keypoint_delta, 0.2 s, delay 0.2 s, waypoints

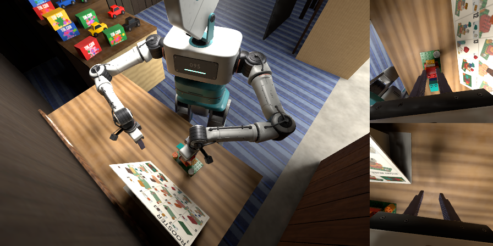R -287 855 424, 0 100 0, -68 0 73, 51. L -3 799 325, -10 99 11, -74 0 -67, 30. Base. Camera 938, -4 84 54, 100 4 0

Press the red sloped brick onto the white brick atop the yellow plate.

R501499500499500500501500501 L501508500507499506493499493 B500500500
